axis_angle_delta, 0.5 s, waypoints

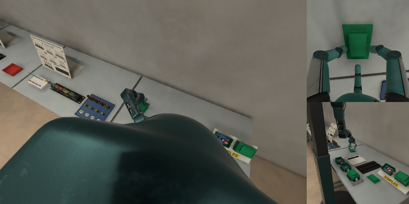R 370 294 40, 1 5 -100, -77 64 3, 64, tips 0 -40 153, 35 20 152, -35 20 152. Base. Camera 85 26 859, 39 19 -90, 43 -90 0

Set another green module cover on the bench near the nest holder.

position: 0.1 0.0 -1.8; rotation: 0.59 -0.50 -0.63 0.1; gripper: 6.5; thumb: 0.0 0.1 0.0; index: 0.1 0.0 0.0; middle: -0.1 0.0 0.0
base: 0.0 0.0 0.0
